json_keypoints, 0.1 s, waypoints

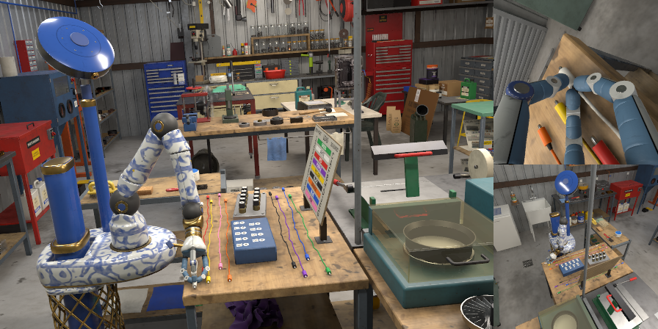R 322 -291 912, 1 -75 -67, 0 67 -75, 8, tips 0 -18 147, 9 1 143, -8 1 143. Base. Camera 471 -1662 1685, 3 96 -27, 100 -6 -7
{"arm": {"points": [321.7, -201.8, 992.4, 322.4, -300.5, 922.7, 322.3, -282.1, 902.2], "thumb": [0.0, -17.7, 146.9], "index": [9.3, 0.7, 142.8], "middle": [-8.3, 0.8, 142.8]}, "base": [0.0, 0.0, 0.000]}

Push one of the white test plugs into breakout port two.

{"arm": {"points": [315.0, -206.5, 1018.0, 321.7, -297.9, 939.3, 326.7, -278.1, 921.5], "thumb": [0.0, -16.2, 145.6], "index": [-7.6, -3.1, 132.3], "middle": [8.8, -4.7, 131.4]}, "base": [-0.1, -0.2, -0.001]}
